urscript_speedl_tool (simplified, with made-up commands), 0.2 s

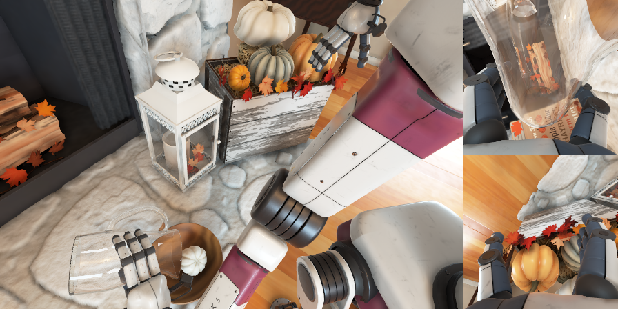R 337 269 628, 0 100 0, -98 0 -21, 126, tips 0 -75 145, 23 74 147, 0 74 147, -23 74 147. L -174 549 169, -63 13 76, -21 92 -33, 105, tips 0 63 145, 23 -56 147, 0 -59 147, -23 -61 147. Camera 962, 8 74 67, 99 -11 0

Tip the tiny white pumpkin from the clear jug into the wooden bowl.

right: speedl(in_tool([0.000, 0.000, 0.000, 0.00, 0.00, 0.00]), a=5)
right: rq_move(0)
right: set_thumb([0.000, 0.000, 0.000])
right: set_index([0.000, 0.000, 0.000])
right: set_middle([0.000, 0.000, 0.000])
right: set_ring([0.000, 0.000, 0.000])
left: speedl(in_tool([-0.039, 0.020, 0.076, -0.13, -0.13, -1.22]), a=5)
left: rq_move(74)
left: set_thumb([0.000, 0.000, 0.000])
left: set_index([0.000, 0.000, 0.000])
left: set_middle([0.000, 0.000, 0.000])
left: set_ring([0.000, 0.000, 0.000])
